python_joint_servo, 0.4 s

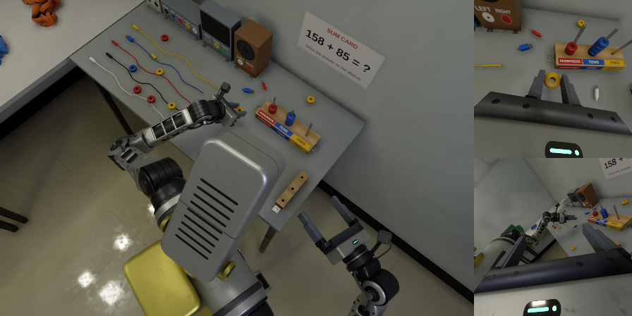R joints 27 33 -5 132 -72 68 1, 330 -62 320, 5 100 -7, 90 -7 -44, 110. L joints -21 47 26 133 -139 70 20, 409 391 102, 74 5 -67, 6 -100 -1, 31. Torso joints 349. Base. Camera 45 -113 1092, 23 33 -92, 83 -56 1
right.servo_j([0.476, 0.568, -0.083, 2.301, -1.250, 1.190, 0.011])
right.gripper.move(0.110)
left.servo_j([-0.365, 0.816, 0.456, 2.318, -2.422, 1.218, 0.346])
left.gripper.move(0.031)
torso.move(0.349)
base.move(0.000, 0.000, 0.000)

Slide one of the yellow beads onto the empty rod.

right.servo_j([0.471, 0.567, -0.082, 2.301, -1.250, 1.191, 0.006])
left.servo_j([0.137, 0.883, -0.028, 2.230, -2.476, 1.327, 0.476])
left.gripper.move(0.000)
torso.move(0.350)
